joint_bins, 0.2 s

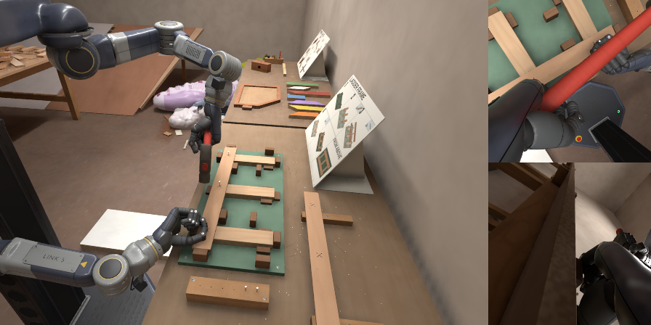R joints 23 -10 -24 88 -84 54 -7, 474 -12 47, 95 30 -6, -29 95 13, 0, tips 17 40 106, 20 51 108, 7 43 69, -10 41 62, -21 40 56. L joints 49 92 -95 90 119 -83 44, 386 141 181, -78 -31 -54, -61 18 77, 0, tips 35 -65 102, 21 -42 64, 5 -40 64, -10 -37 60, -22 -34 57. Torso joints 549. Base. Camera 597 -510 573, -7 83 -55, 99 10 3

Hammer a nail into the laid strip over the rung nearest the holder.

128 128 128 127 129 128 127 0 128 128 128 128 128 128 128 128 128 128 128 128 128 128 128 128 127 127 128 127 129 128 0 128 128 128 127 128 129 129 128 128 128 128 128 128 128 128 130 128 128 128
